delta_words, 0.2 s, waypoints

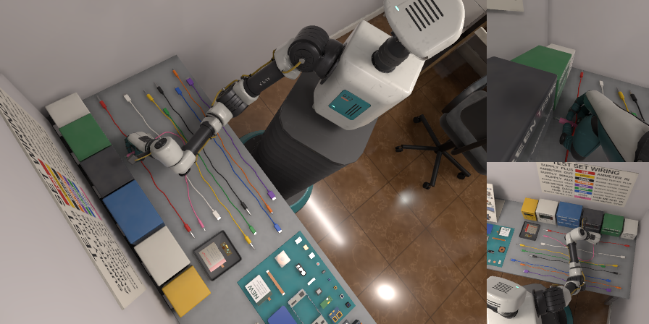R -202 1086 349, -35 91 -22, -53 0 85, 0, tips 18 36 106, 19 55 108, 6 45 63, -10 43 56, -22 42 51. Base. Camera 1118, 18 94 30, 98 -18 0

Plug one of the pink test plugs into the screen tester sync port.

R left 6 near 4 tipaway 0t501505498i501495498m500500500r500500499l500500500 B500500500
